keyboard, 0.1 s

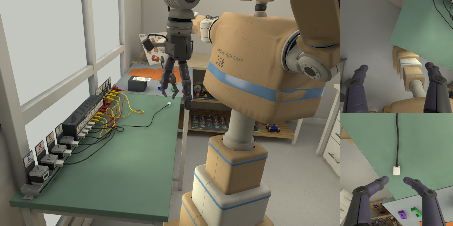R 26 523 1383, 9 98 15, -86 0 51, 33, tips 0 -25 146, 0 24 147. L 25 220 602, 0 100 0, -37 0 93, 126, tips 0 75 146, 0 -74 147. Base. Camera 583, 2 42 91, 100 -5 0

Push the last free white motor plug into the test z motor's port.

R> f4 x1
